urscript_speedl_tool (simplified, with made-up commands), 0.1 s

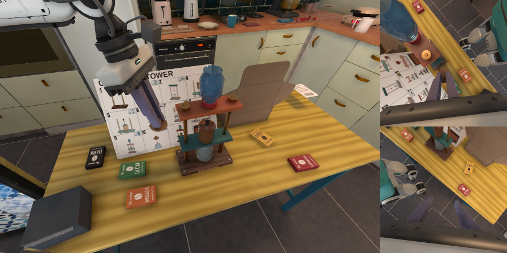R 371 229 142, -15 98 14, 68 0 73, 72. L -87 279 295, 25 97 -6, -23 0 -97, 14. Base. Head 8 46. Camera 522, 0 72 69, 100 0 0

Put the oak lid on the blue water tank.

right: speedl(in_tool([0.000, 0.000, 0.000, 0.00, 0.00, 0.00]), a=5)
right: rq_move(111)
left: speedl(in_tool([0.086, -0.011, -0.203, 0.00, 0.01, -0.11]), a=5)
left: rq_move(233)
set_base([0.000, 0.000, 0.00])
set_head([0.00, 0.00])
